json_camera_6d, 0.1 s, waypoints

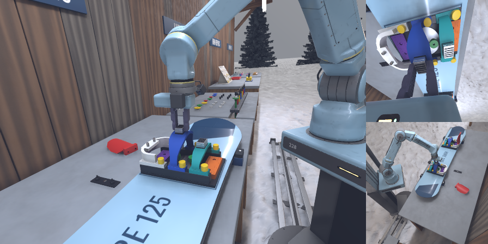R 4 11 492, 5 95 31, 92 8 -38, 21. Base. Camera 325, -7 -95 -30
{"arm": {"position": [0.004, 0.011, 0.492], "rotation": [0.389, -0.307, 0.869, 0.920, 0.077, -0.385], "gripper": 0.021}, "base": [0.000, 0.000, 0.000]}

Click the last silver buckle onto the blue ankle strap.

{"arm": {"position": [0.005, 0.020, 0.495], "rotation": [0.388, -0.314, 0.866, 0.919, 0.060, -0.390], "gripper": 0.013}, "base": [0.000, 0.000, 0.001]}
